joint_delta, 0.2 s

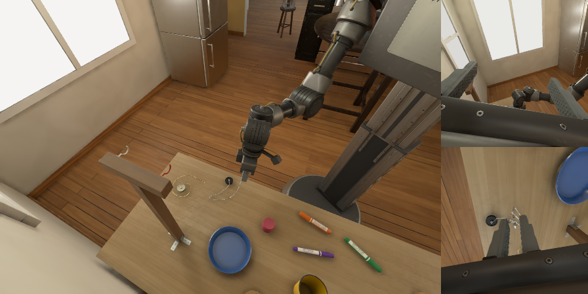R joints 30 -7 0 75 -42 -96 88, 605 -134 175, 18 5 -98, 67 72 17, 17. L joints 67 52 -3 134 -62 19 -86, 412 185 774, 33 -94 -7, -88 -28 -39, 110. Torso joints 935. Camera 854 169 812, -29 -57 -77, -87 50 -4

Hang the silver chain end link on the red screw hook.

R468487565658513530513498 L500500499499500500499500
